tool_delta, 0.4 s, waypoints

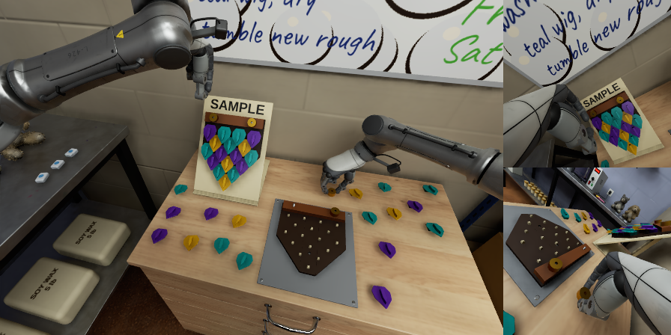R 256 597 515, 0 100 0, -100 0 -3, 9, tips 16 33 134, 16 68 135, 7 47 75, -11 44 67. L -105 270 527, 0 100 0, -9 0 -100, 5, tips 17 -35 122, 19 -66 124, 7 -47 80, -11 -44 71. Base. Camera 632, 0 69 72, 100 0 0

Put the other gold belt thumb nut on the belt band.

R513533459500500465491t501519495i503483494m500500495r500501495 L500500500500500500499t500500500i500500500m500500500r500500500
